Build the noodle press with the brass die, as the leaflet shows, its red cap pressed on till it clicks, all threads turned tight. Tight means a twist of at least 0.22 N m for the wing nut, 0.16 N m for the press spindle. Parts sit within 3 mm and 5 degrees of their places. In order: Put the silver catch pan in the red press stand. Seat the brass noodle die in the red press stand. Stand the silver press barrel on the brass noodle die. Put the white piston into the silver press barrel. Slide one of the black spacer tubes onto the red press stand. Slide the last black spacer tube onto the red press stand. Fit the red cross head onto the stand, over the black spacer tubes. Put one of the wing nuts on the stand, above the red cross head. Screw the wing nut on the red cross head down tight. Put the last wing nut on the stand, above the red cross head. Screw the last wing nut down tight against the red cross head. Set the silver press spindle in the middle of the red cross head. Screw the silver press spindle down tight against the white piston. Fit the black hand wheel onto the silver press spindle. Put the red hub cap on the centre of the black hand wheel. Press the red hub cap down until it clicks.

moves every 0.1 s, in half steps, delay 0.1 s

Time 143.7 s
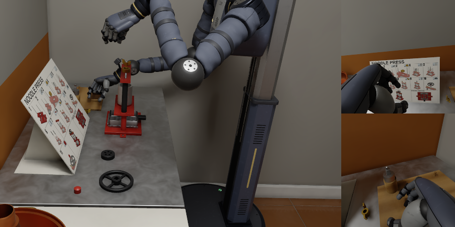C525 R427671642469574441411500546027t515518624i515576626m507544574r490541566l478539560e539624686 L457581565481591537589500546018t515476624i515430625m506457574r490460566l478461559e520583500

R483520438501492498500
R485520444
R488516452500498500500
R490516462
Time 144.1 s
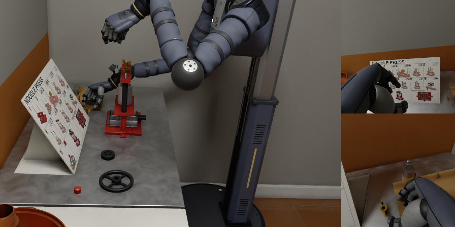C525 R423675629473574439409501541024t515520624i515573626m507544574r490540566l479539560e532623677 L457581565481591537589500546018t515476624i515430625m506457574r490460566l478461559e520583500

R492514471
R496508485
hold
hold
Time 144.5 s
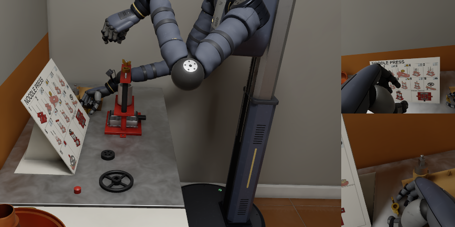C525 R422678622473574439409500541024t515520624i515574626m507544574r490540566l479539560e530623671 L457581565481591537589500546018t515476624i515430625m506457574r490460566l478461559e520583500

hold
hold
Rt500504500i500493500
hold
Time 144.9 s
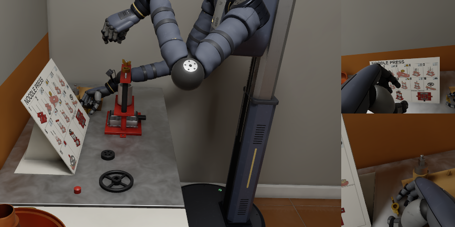C525 R422678622473574439409500541024t515520624i515573626m507544574r490540566l479539560e530623671 L457581565481591537589500546018t515476624i515430625m506457574r490460566l478461559e520583500

Rt500504500i500493499
Rt500504500i500493500
Rt500504500
Rt500504500i501495500
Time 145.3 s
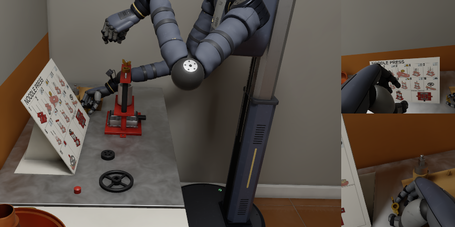C525 R422678622473574439409500541014t515525624i515564626m507544574r490540566l479539560e530623671 L457581565481591537589500546018t515476624i515430625m506457574r490460566l478461559e520583500

Rt500504500i501493500
Rt500505500i501493500
Rt500505500i501493500
Rt500504499i501495498
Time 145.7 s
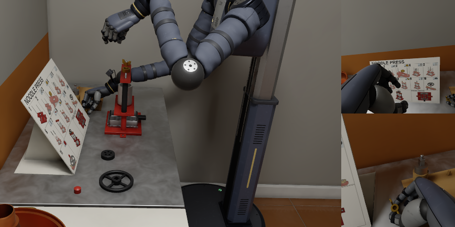C525 R422678622473574439409500541008t515529625i516558627m507544574r490540566l479539560e530623671 L457581565481591537589500546018t515476624i515430625m506457574r490460566l478461559e520583500

Rt501509497i502490495m500499498r500501498l500500498
Rt501515495i502485493m500500497r500500497l500500497
R498486499m500500497r500500497
R496462500i502486495m500500497r500500497l501500497
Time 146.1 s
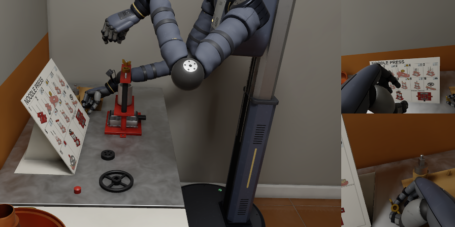C525 R422677622473574439409500541006t515530624i516557625m507544571r490540564l479539557e530623671 L457581565481591537589500546018t515476624i515430625m506457574r490460566l478461559e520583500

R491438505t502514496m500500497r500500497e495496524
R485420508500498500500m500500497r500500497l501501498e482490540
R483406507m500500497r500500497l500500498e475486546
R493398501e482488538
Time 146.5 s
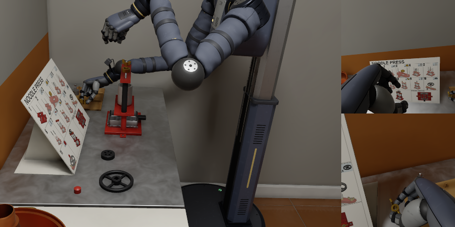C525 R419664623473574439408500540006t515530624i516557625m507544568r491540560l479540555e529622675 L457581565480591537589500546018t515476624i515430625m506457574r490460566l478461559e520583500

R505394494500496500500m500500497r500501497l500500498
R515394487500494500500
R528400478500490500500m500500497l500501498
R542410469500484500500
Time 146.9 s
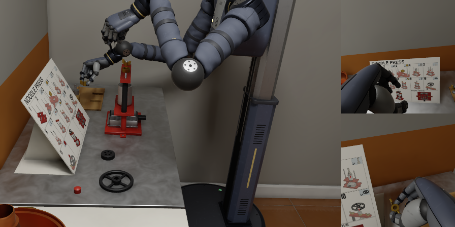C525 R421641621475574438407500538006t515530624i516557625m507544565r491541557l479540552e526620681 L457581565481591537589500546018t515476624i515430625m506457574r490460566l478461559e520583500

R554422457498478499500m500501498r499501499l500501499
R565434449498474499500
R571444446500470500500e494494517
R575454443500470500500t503514496r500502499l500501500e493494514
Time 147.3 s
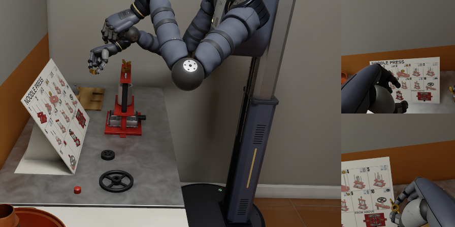C525 R434626612485574435402500522006t515530624i516557625m507545563r490541556l478541551e525620684 L457581565481591537589500546018t515476624i515430625m506457574r490460566l478461559e520583500

R576460439500470500500
R576464439500468500500
R573464442498470499500
R568466447498472499500
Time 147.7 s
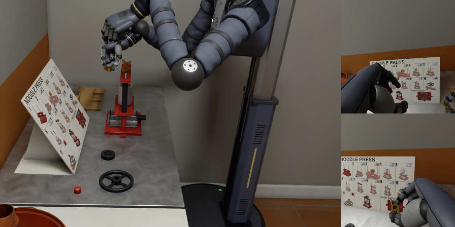C525 R451617599500575433400500500006t516530624i516557625m507545563r490543556l478542551e524619685 L457581565481591537589500546018t515476624i515430625m506457574r490460566l478461559e520583500

R561470452500476500500
R552474457500478500500
R544482466500482500500
R532498476501488498500
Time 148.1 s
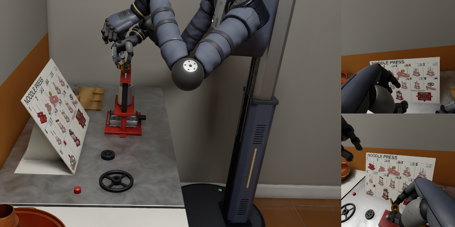C525 R464611589511574434402500483006t516530624i516557625m507545563r490543556l478542551e522619682 L457581565481591537589500546018t515476624i515430625m506457574r490460566l478461559e520583500

R519506485499492497500
R508504493498496499500
hold
R499500502
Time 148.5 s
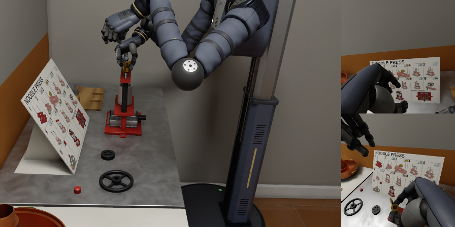C525 R467611586515574435402500478006t516530624i516557625m507545563r490543556l478542551e522619681 L457581565481591537589500546018t515476624i515430625m506457574r490460566l478461559e520583500

hold
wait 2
R498502499504500502500
R496504498505500504500
R496506498
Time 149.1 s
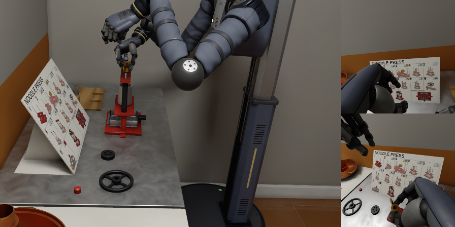C525 R467612587514576436402499478006t516530624i516557625m507545563r490543556l478542551e522619681 L457581565481591537589500546018t515476624i515430625m506457574r490460566l478461559e520583500

R498508499501500503500
R500510500
R502510501t501514496
R502510501
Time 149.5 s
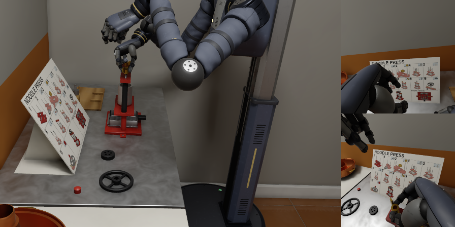C525 R467614586513576436402498478006t516530624i516557625m507545563r490543556l478542551e522619681 L457581565481591537589500546018t515476624i515430625m506457574r490460566l478461559e520583500

R500510500
R500510500
R500510500
R500510500
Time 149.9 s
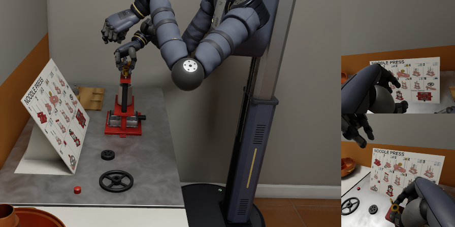C525 R467616586513576436402498478006t515530624i516557625m507545563r490543556l478542551e524619682 L457581565481591537589500546018t515476624i515430625m506457574r490460566l478461559e520583500

R500508500
hold
hold
R504502502t500507499i501493498
R507498504503500499500t499500500i500499500
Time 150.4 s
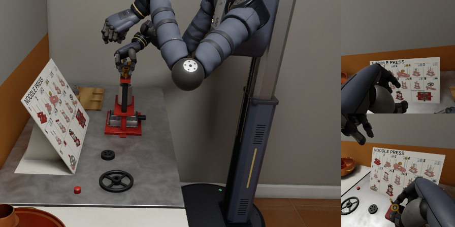C525 R467617586513576436402498478006t516530624i516557625m507545563r490543556l478542551e524620682 L457581565480591537589500546018t515476624i515430625m506457574r490460566l478461559e520583500

R508496502513500502500t500498500i500501500
R510496498522500504500t500496500i500501499
R509494495529500505500t500495500i500501499
R509494495532500507500t500492500i500508499m500500502r500499502l500499501
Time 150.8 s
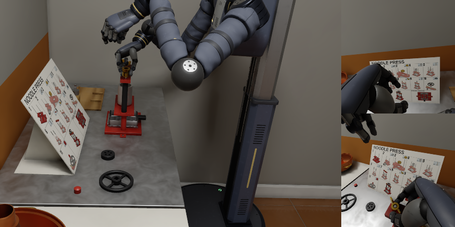C525 R468617587512581443402499478010t515529624i515562626m507545563r490543556l478542551e522619680 L457581565481591537589500546018t515476624i515430625m506457574r490460566l478461559e520584500

R507494495534500508500t500485500i500517498m500497504r500497503l500500503e445470480
R507492495534500508500t500479500i500526497m500500505r500499505l500499504e435462484
R505494498535500506500t500479500i500523499m499500506r500499504e441462475
R506496496535500506500t500488500i500511501m499500506l501497504e448462470
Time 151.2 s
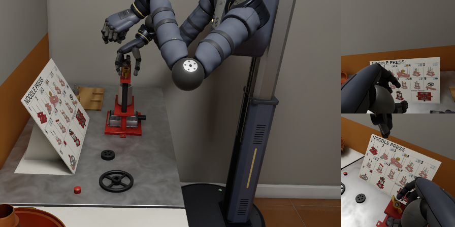C525 R469616586507593464402499478034t515513624i515581625m507543566r490541559l478541554e511613676 L457581565480591537589500546018t515476624i515430625m506457574r490460566l478461559e520583500

R507496495534500508500t500496500m500500505r500500502l501498503e448458470 L500498500
R510498494533500510500m500500504r500500502l501499503e456462467
R509500495528500511500m500500502r500500502e471476468
R510502498521502517500r500500502e485486477
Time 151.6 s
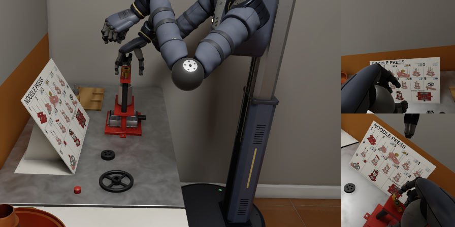C525 R470616586501599489402499478052t515502624i515592625m506544573r490541563l479539558e501605669 L457581565481591537589500546018t515476624i515430625m506457574r490460566l478461559e520583500

R511506501509502522500r500500502l500500501
R513508502499500524500r500500502
R512512503496500527500
R511512505494500526500
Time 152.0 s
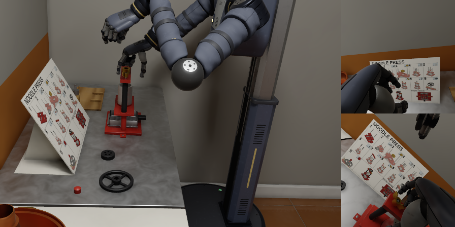C525 R472617587487599497403486479051t515502624i515592626m506544574r490541565l479539559e500604668 L457581565481591537589500546018t515476624i515430625m506457574r490460566l478461559e520583500

R511508514
R512504521498498504500
R515500525
R519500520500500500500e515512514
